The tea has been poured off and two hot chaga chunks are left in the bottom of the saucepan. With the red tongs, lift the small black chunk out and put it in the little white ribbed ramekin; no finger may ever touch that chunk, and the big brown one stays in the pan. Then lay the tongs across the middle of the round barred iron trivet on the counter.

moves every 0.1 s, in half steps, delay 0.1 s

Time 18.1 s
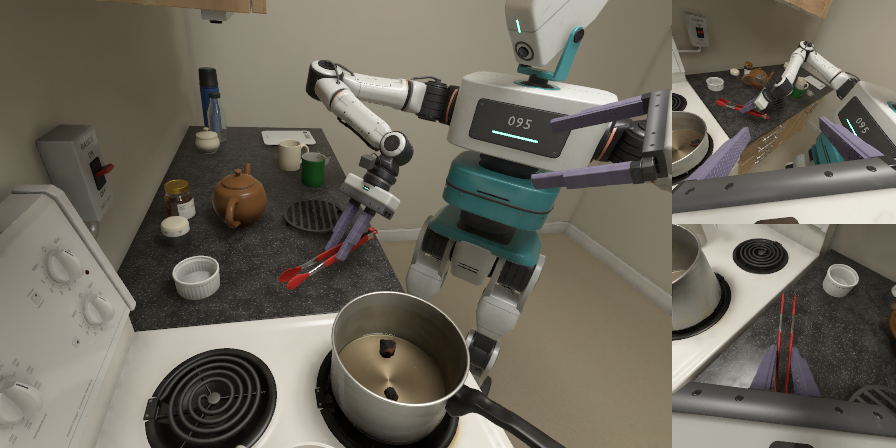C533 R509625400457581460432500574026e496549485 L590549384439549562545458578128e683569356

R499534503500500500535
R500516500
R501506502
hold
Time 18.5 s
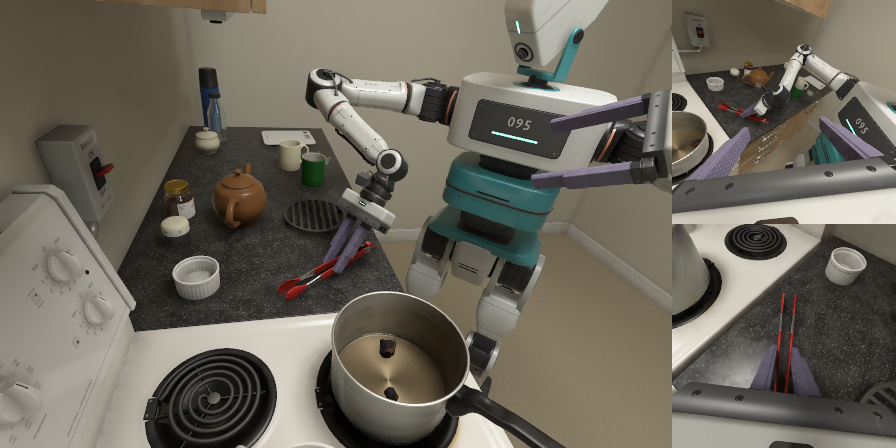C533 R509633401456581460433500574026e496553484 L590549384439549562545458578128e683569356

hold
hold
R500500500
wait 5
R503502501
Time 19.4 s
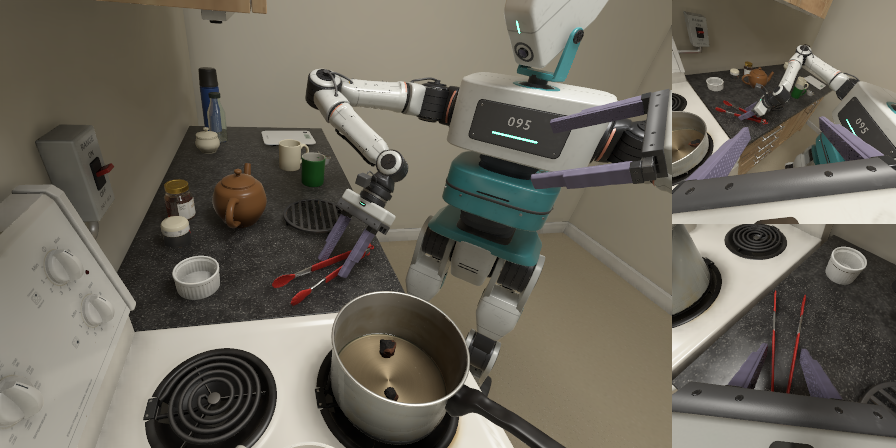C533 R509633401456581460433500574061e496553484 L590549384439549562545458578128e683569356

hold
R500500500
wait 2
R501502502505500496500
R503504503508498493500
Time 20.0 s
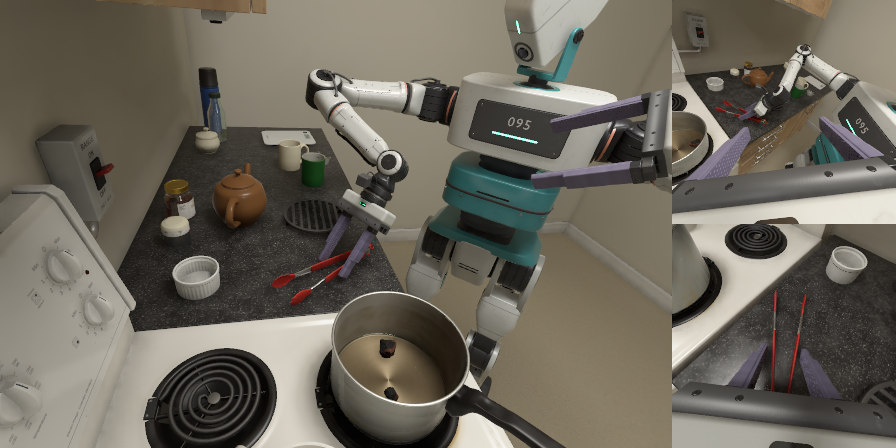C533 R509634401456581460433500574061e496553484 L590549384439549562545458578128e683569356

R503504501508498493500
R503502501506498493464
R503502501504500494500
hold
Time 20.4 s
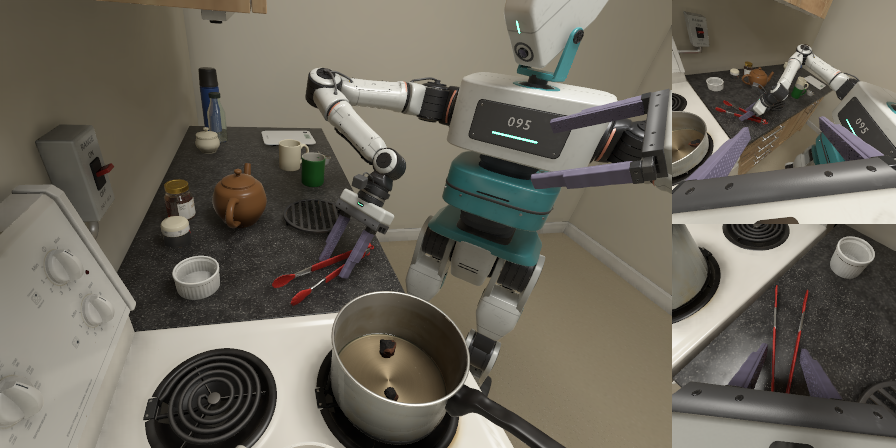C533 R510634402461585464432500573061e496552484 L590549384439549562545458578128e683569356

hold
hold
hold
hold
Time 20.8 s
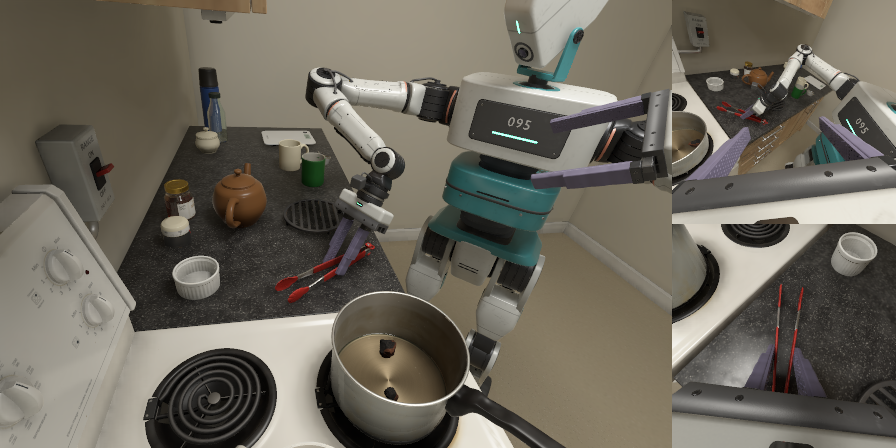C533 R510635402462586465432500574026e496552484 L590549384439549562545458578128e683569356

hold
hold
R500496500496502506500
R500494500492504512500
R499494498486506518500
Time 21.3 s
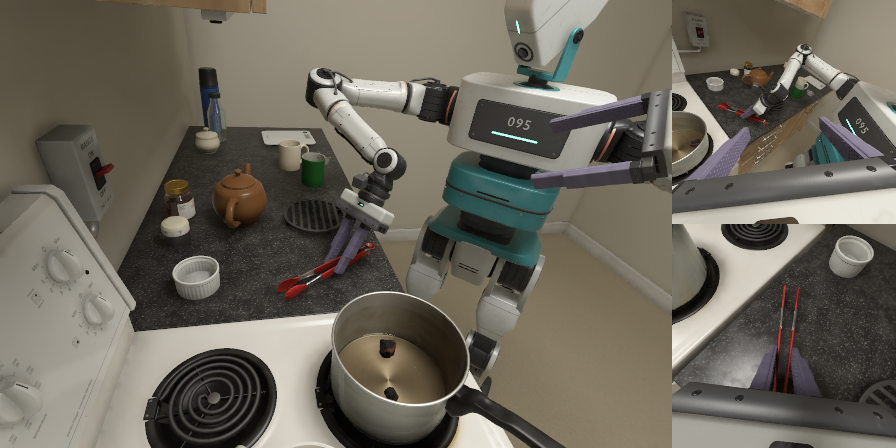C533 R510634402459584464433500574026e496552484 L590549384439549562545458578128e683569356

R499496498481508523500
R499496498480510525500e509518462
R499498498479510528500
R499498496479508528500
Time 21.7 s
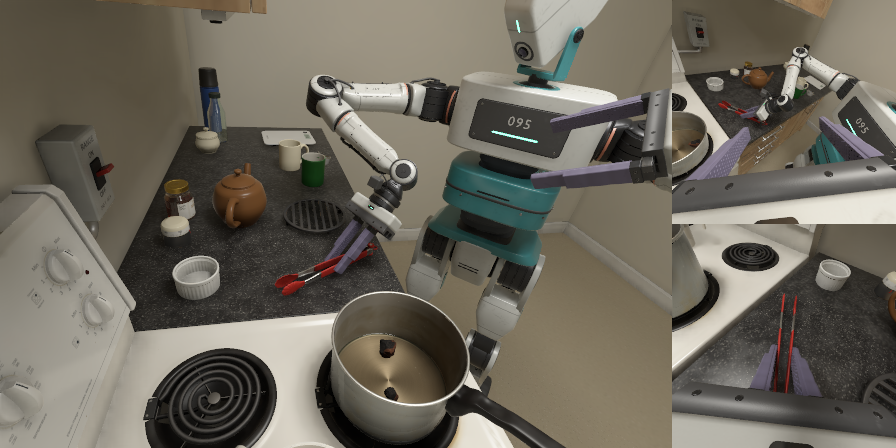C533 R510633402443569456438499579026e497556479 L590549384439549562545458578128e683569356

R499500498479508528500e519532450
R499498498480508525500e529508433
R499492498484508519500e532480429
R499468496e520460462
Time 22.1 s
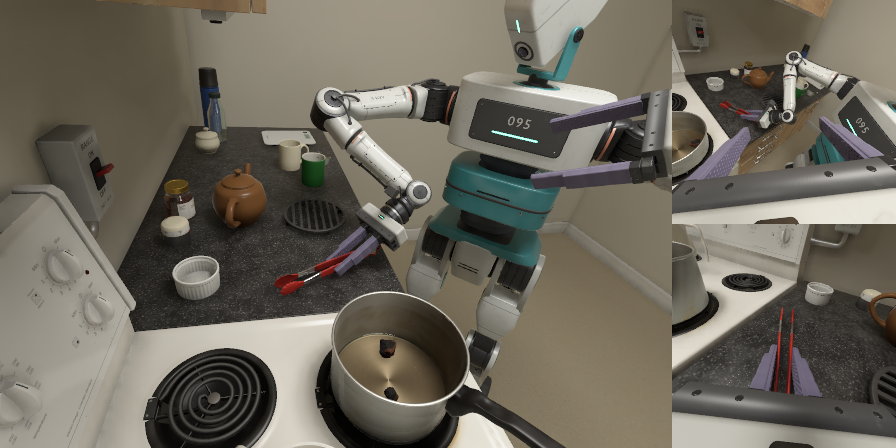C533 R509633401428549451444500583026e501561467 L590549384439549562545458578128e683569356

R499446498505502496500
R502424495513498484500
R507410491515496479500
R510414487515494479500
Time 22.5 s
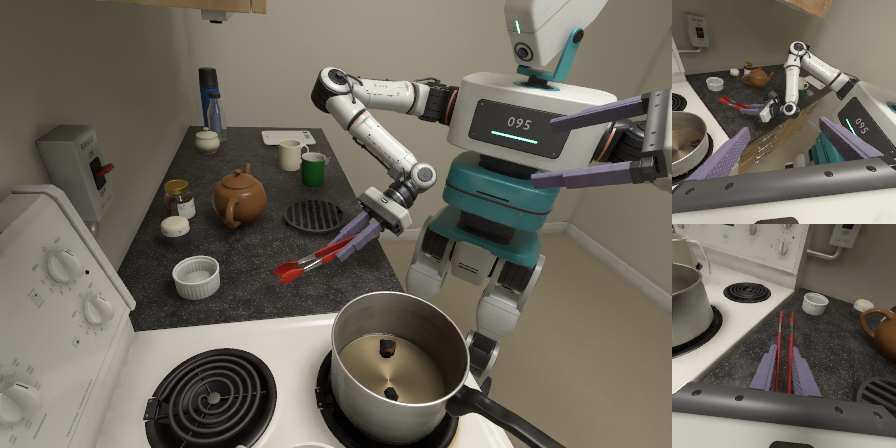C533 R510620400431555454444499583026e501549466 L590549384439549562545458578128e683569356

R508426486513494480500e495442547
R505444490509496486500e498456533
R504462494507496491500
R503482497
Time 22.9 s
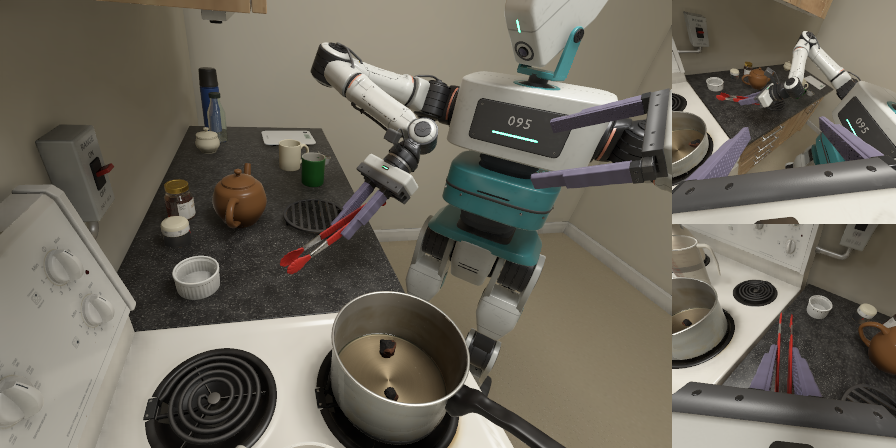C533 R511605398441568457440500580026e500537477 L590549384439549562545458578128e683569356

hold
hold
hold
R508484493500496500500
R515466483501490497500
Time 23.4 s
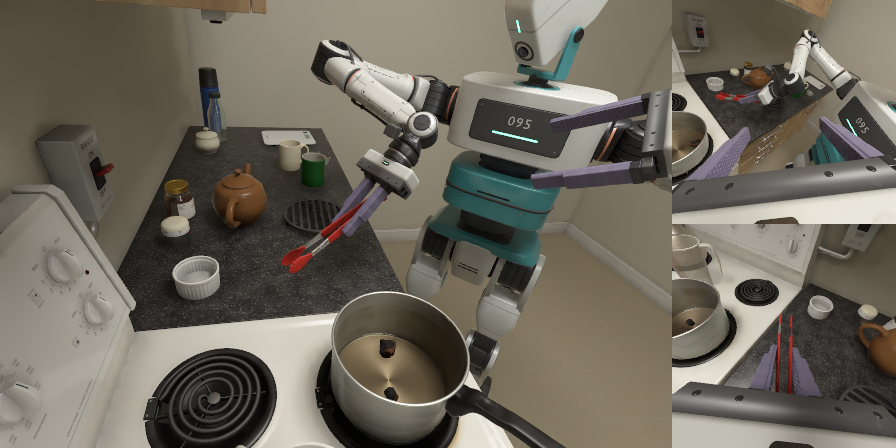C533 R511604397442569457440499580026e500535478 L590549384439549562545458578128e683569356

R525448471503482497500
R531436460505476496500
R537434453508472493500e514466499
R542438447508470493500e515468494
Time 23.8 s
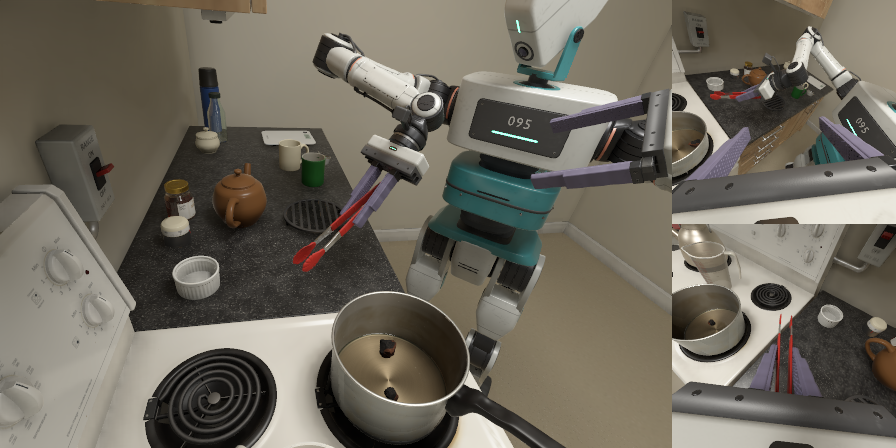C533 R516593391450572452430499572026e501531479 L590549384439549562545458578128e683569356

R542446443509468494500
R541458441510468494507
R539466440512470493500
R539474440512470493500
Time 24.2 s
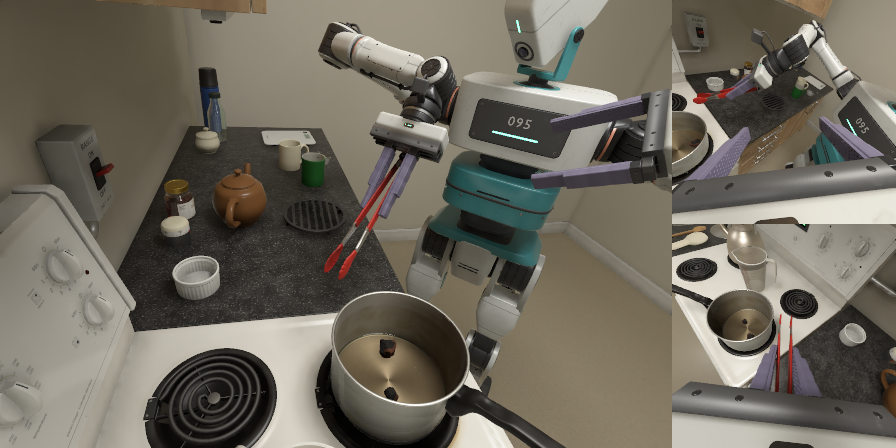C533 R525582379466578448415499553026e505526475 L590549384439549562545458578128e683569356

R537486436512472493500
R536500432514474492500
R531516432517476493500
R524532435517480493500
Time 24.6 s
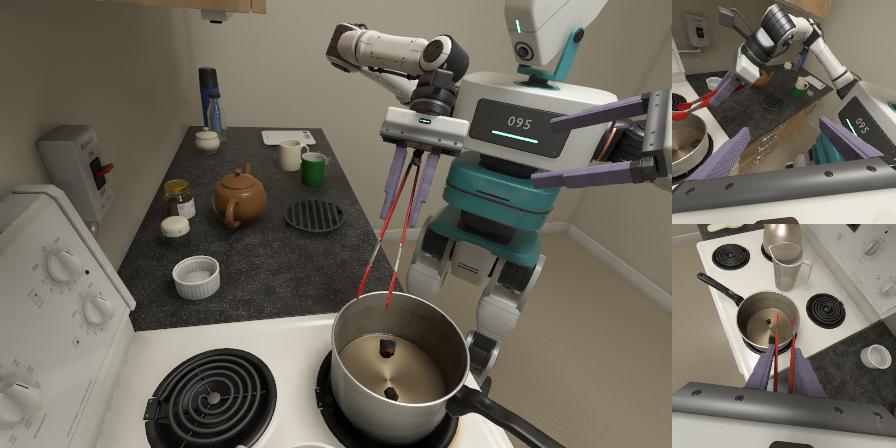C533 R534578364482586452406500534034e510526463 L590549384439549562545458579128e683569356

R514544443516486496500
R508546454514492497500
R502536467510496498500
R500524478506498500500
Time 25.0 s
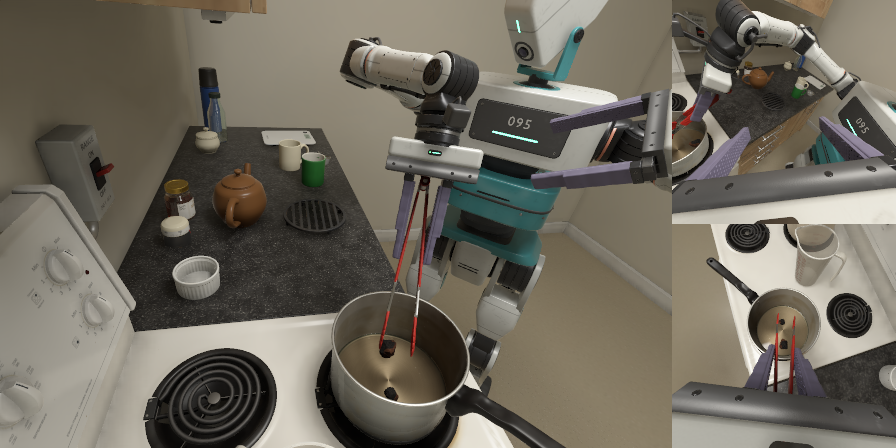C533 R537587351492592462403501523034e518532448 L590549384439549562545458579128e683569356

R501512491
hold
R498500501
hold
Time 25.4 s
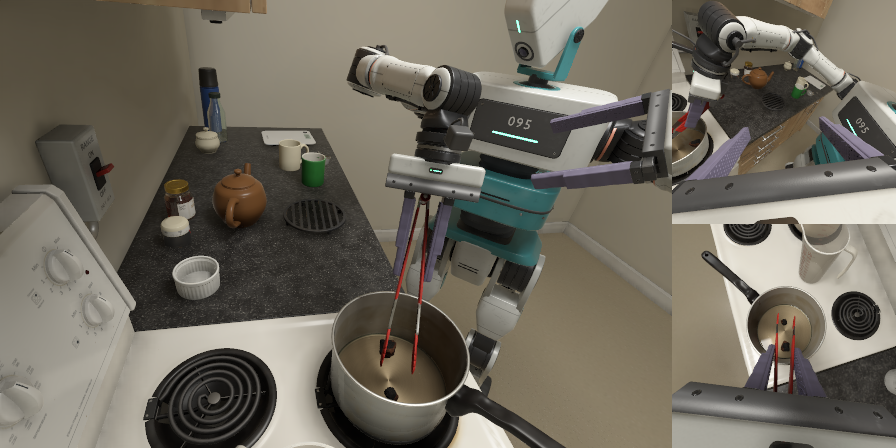C533 R538591349492593465402500522034e521534444 L590549384439549562545458578128e683569356

hold
R500498500
hold
R500496500
hold
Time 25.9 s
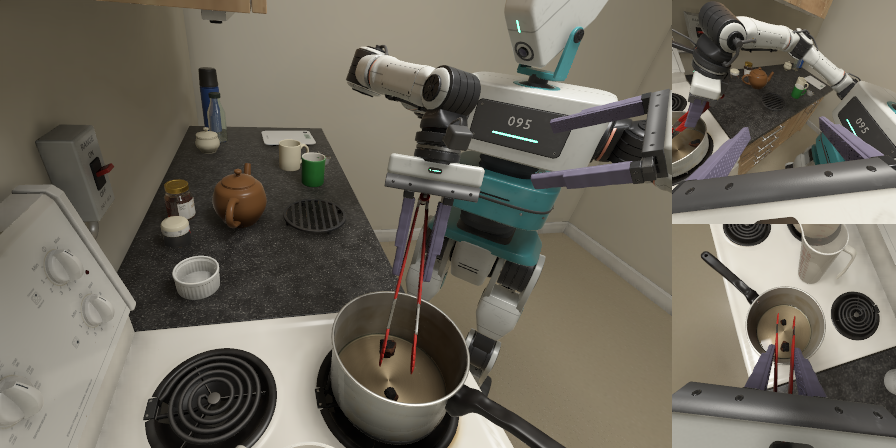C533 R538591349492593465402500522034e521534444 L590549384439549562545458578128e683569356

hold
hold
R500514496
R501528491498500501500
R500538489
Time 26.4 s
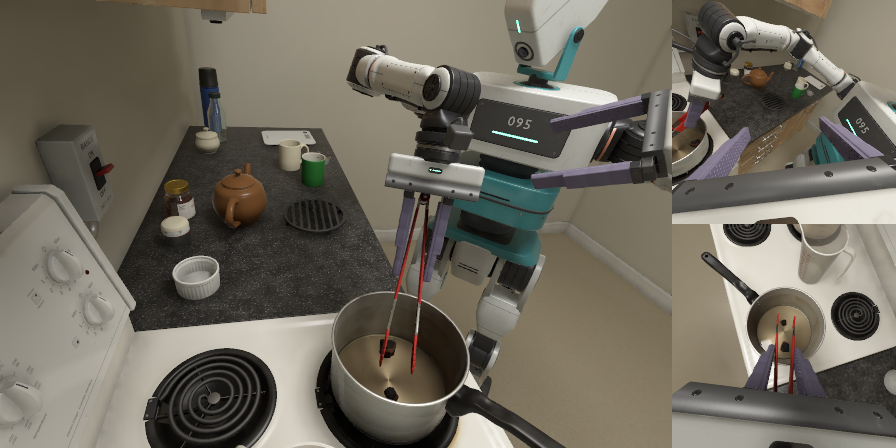C533 R538592348492593465402500522034e521534444 L590549384439549562545458578128e683569356

R501540491496500501500
R502540493
R501534497
R500526500
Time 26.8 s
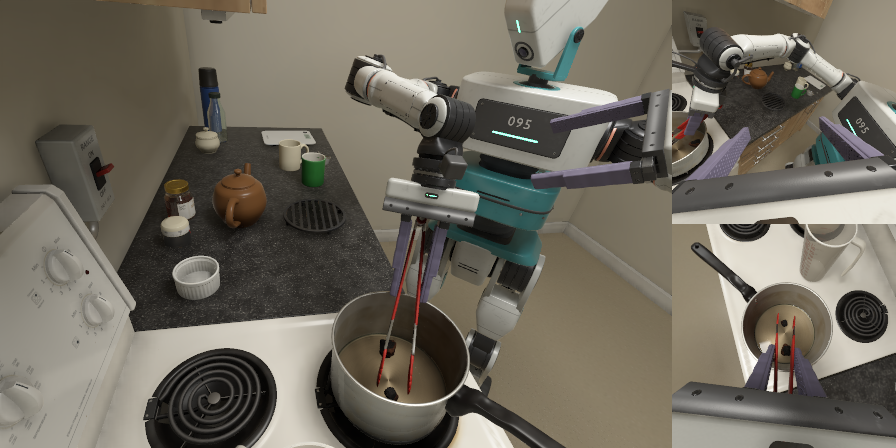C533 R538600346491593463402500522034e521538443 L590549384439549562545458578128e683569356

R500518500499500498490e498502501
R500510500500500500490
R500502500500500500490
R500500500
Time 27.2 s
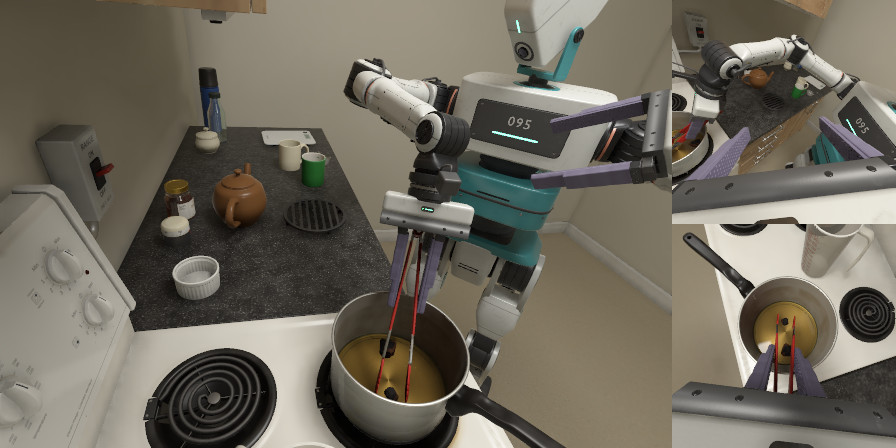C533 R538605346492593463402500522034e520540443 L590549384439549562545458578128e683569356

hold
R500500500500500500490
R500500500500500500490
R500500500500500500490
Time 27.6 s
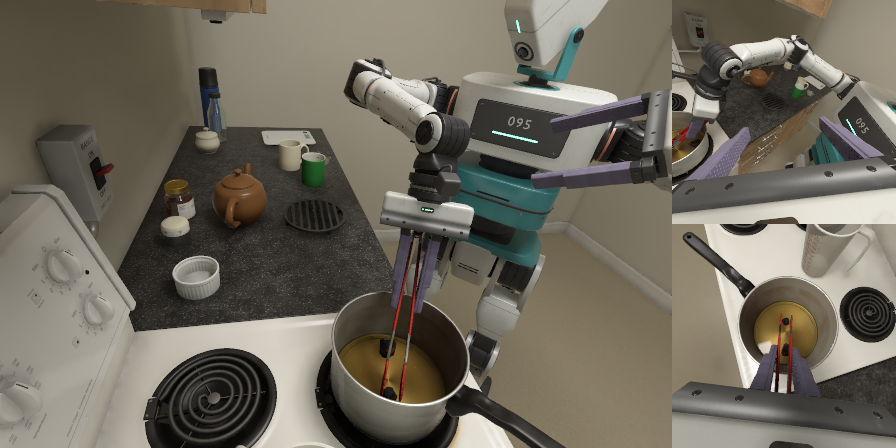C533 R538605346492593463402500522026e520540443 L590549384439549562545458578128e683569356

hold
hold
hold
R500498500500500500504
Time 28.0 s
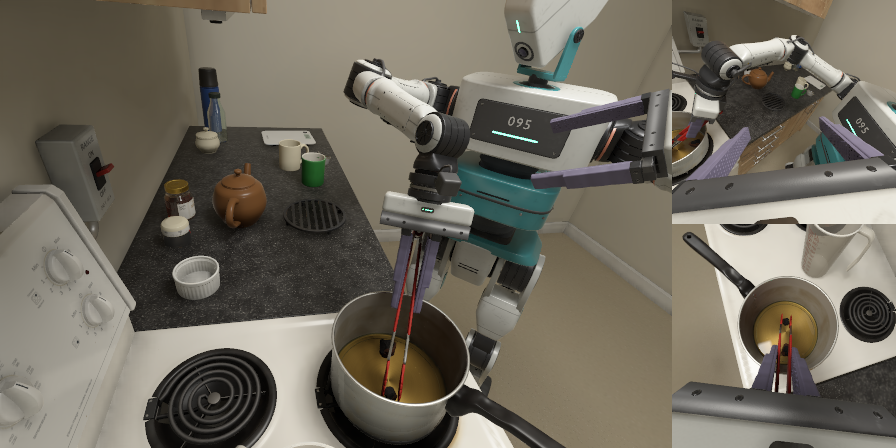C533 R538605346492593463402500522023e520540443 L590549384439549562545458578128e683569356

R500496500
R498484501500498500500
R499466503498498501500
R497448510494498502500
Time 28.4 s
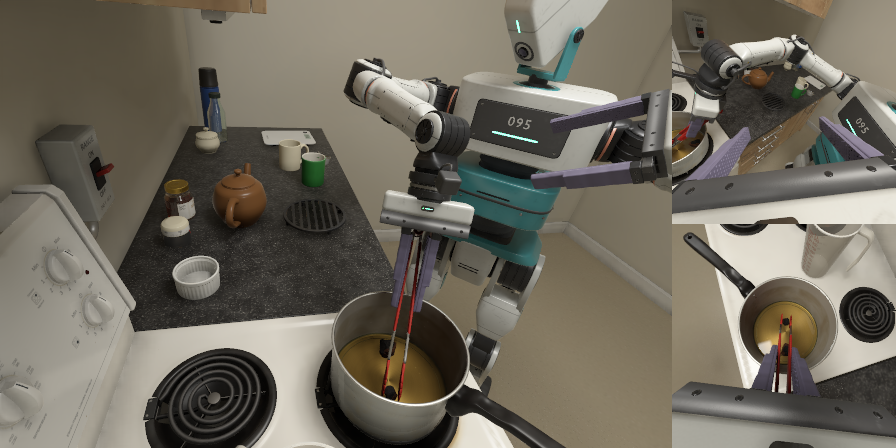C533 R538604346492593463402500521023e520539443 L590549384439549562545458578128e683569356

R497436519491500504500
R496430529486502503500
R495430536482504503500
R496438534482504503500
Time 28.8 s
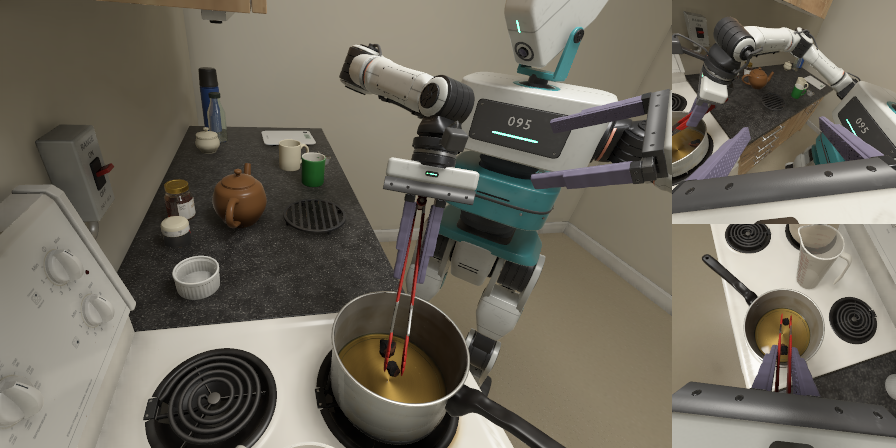C533 R537591350490589456402499521023e516533450 L590549384439549562545458578128e683569356

R496450529486504503500
R499464520490502502500
R499476513494502500500
R498486507
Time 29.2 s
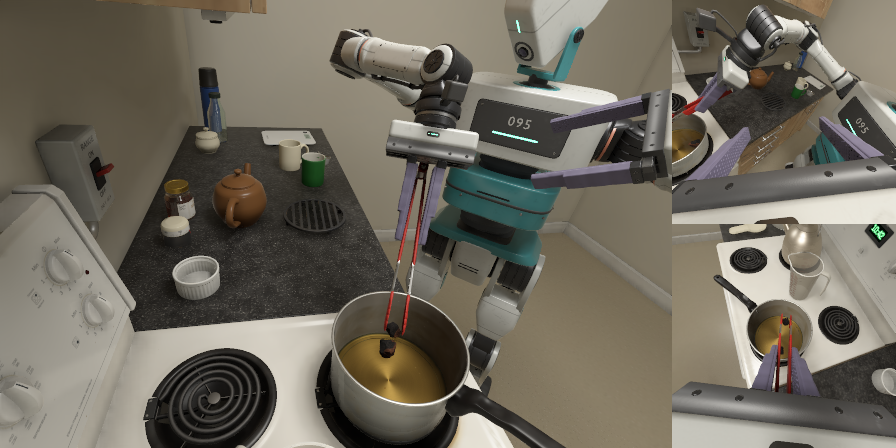C533 R536579356487584447403500524023e511528459 L590549384439549562545458578128e683569356

hold
hold
hold
R500500500498500501500
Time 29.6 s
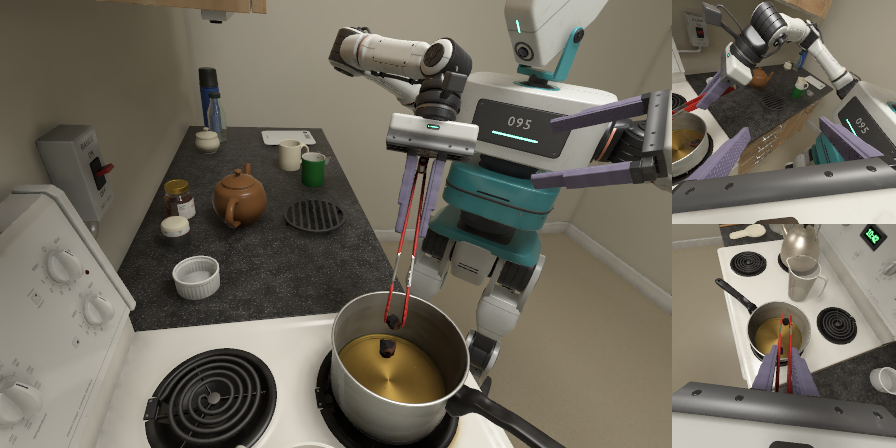C533 R536578357486583446403500525023e511527461 L590549384439549562545458578128e683569356

hold
R491502506498502501500
R477504518496504501500
R459506533494510502500
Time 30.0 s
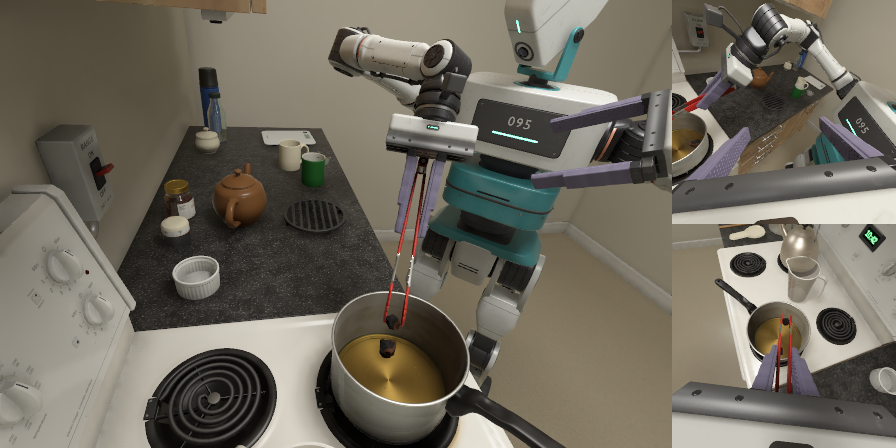C533 R535578358485582445403500525023e510527461 L590549384439549562545458578128e683569356

R439508548493514503500e469504557
R428512556493516503500e465508570
R421514561493518503500e466514573
R416516561494520502500e471518574
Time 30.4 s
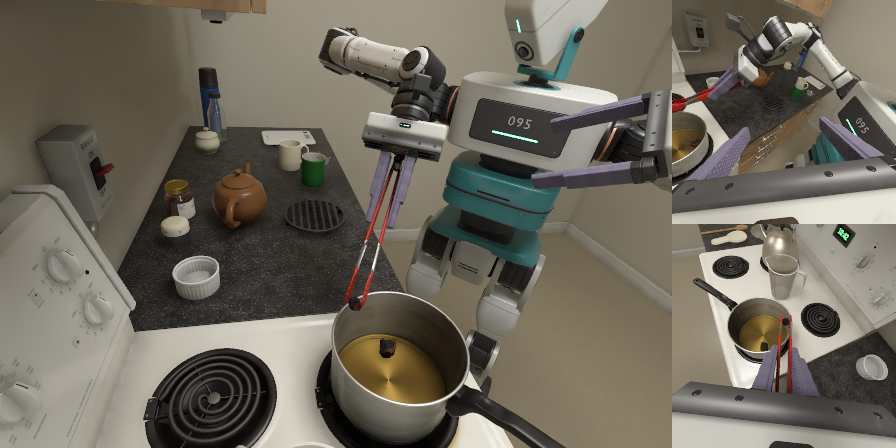C533 R523580367479579442406500534023e504529474 L590549384439549562545458578128e683569356

R416514559496522500500
R415512557499522498500
R414512555505520496500
R413512553509520494500
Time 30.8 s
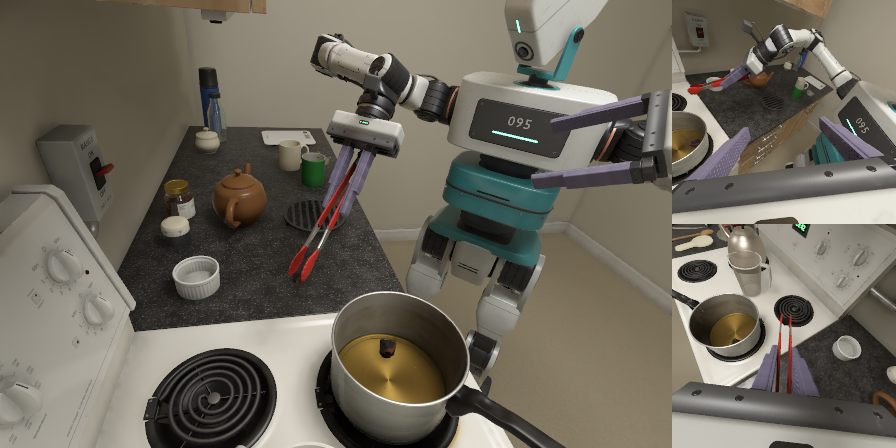C533 R505583381469577444413501549023e498534489 L590549384439549562545458578128e683569356

R413512551510520494500e496508534
R411512548512522493500e498504522
R410510544513522490500e499502513
R410510540516520487500
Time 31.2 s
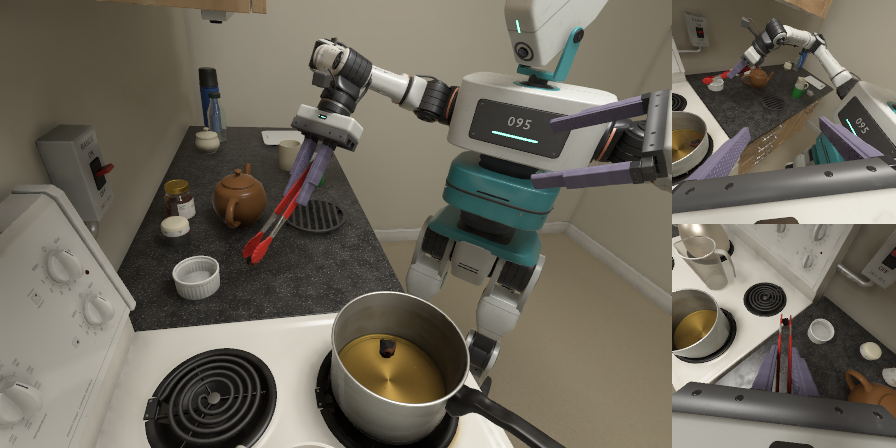C533 R485586393466582455421501562023e497536497 L590549384439549562545458578128e683569356

R408510530518518486500
R417512518518516486500
R429510504516512485500
R445506498513508489500
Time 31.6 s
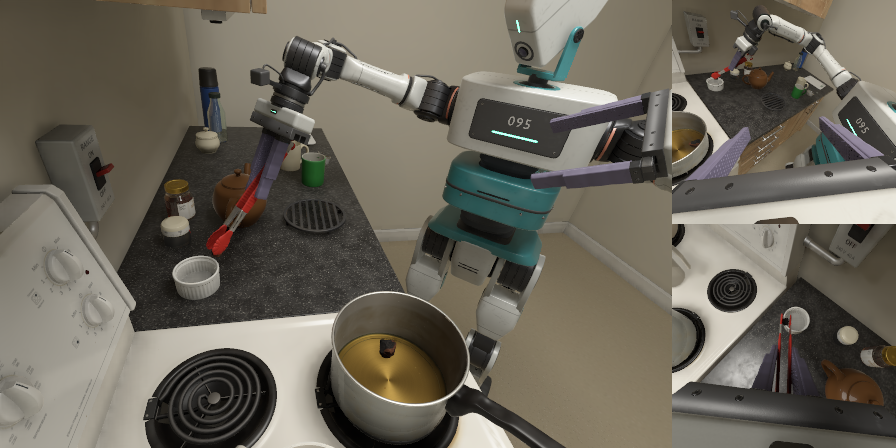C533 R466589400471591471431501572023e497537493 L590549384439549562545458579128e683569356

R464506495510506492500
R479502495505504496500
R490500497502502499500
hold
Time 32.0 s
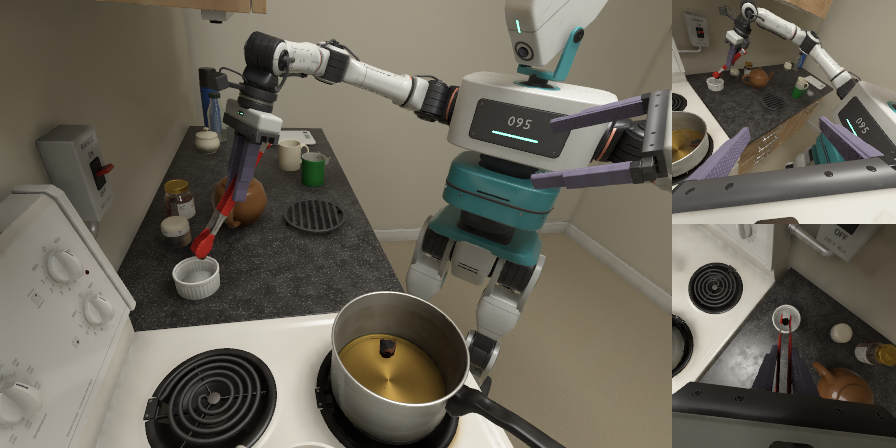C533 R457590399478595480434501575023e499536482 L590549384439549562545458578128e683569356

hold
R500500500
R493508494501500497500
R487520488505500496500
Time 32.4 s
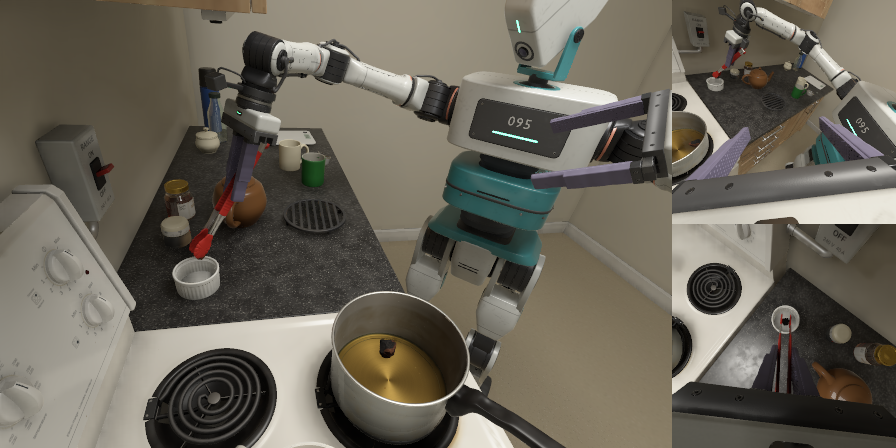C533 R456590399477595480435500576023e499536482 L590549384439549562545458578128e683569356

R485534484505500496500
R486544486505500496500
R488544492503500497500
R491538493501500497500
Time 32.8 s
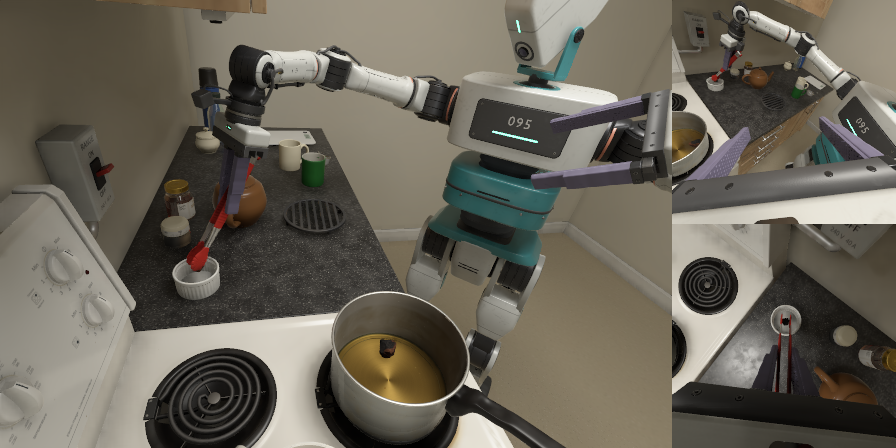C533 R453598396481597484435500576023e500540474 L590549384439549562545458578128e683569356

R496528495
R499518498500500500510
R500510500500500500506
R500504500
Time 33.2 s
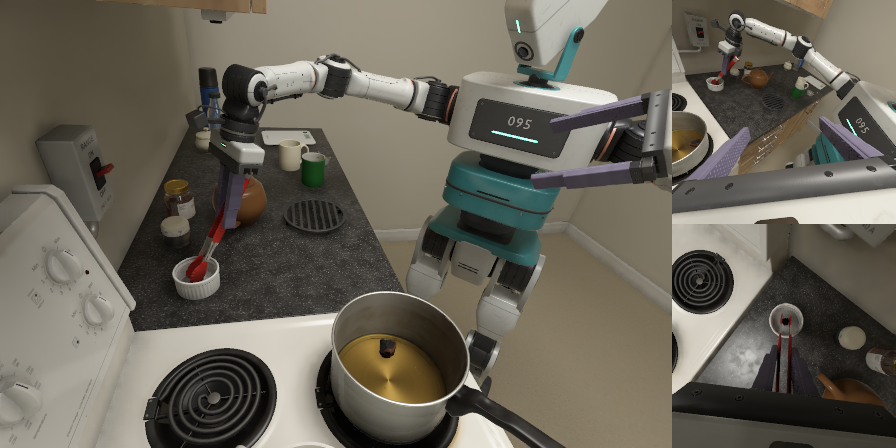C533 R452604395482597484435500576023e500543472 L590549384439549562545458578128e683569356

hold
hold
hold
hold
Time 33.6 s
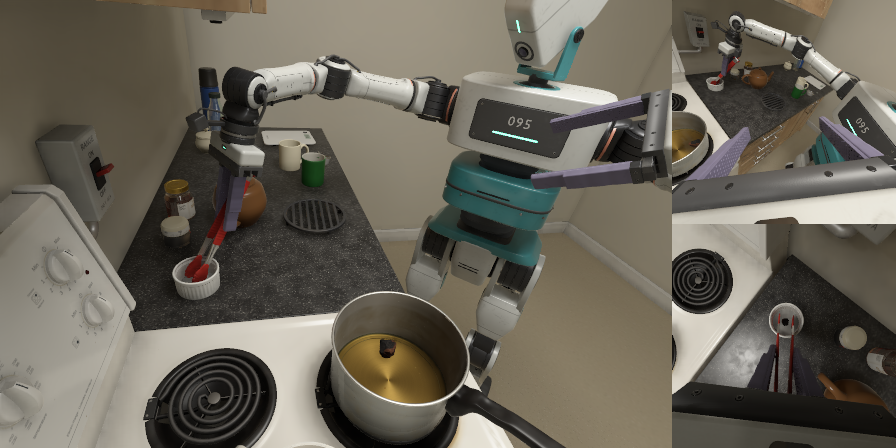C533 R452605395483597484435500576030e500543472 L590549384439549562545458578128e683569356

hold
hold
R501480502501498502500
R502460506499496503500
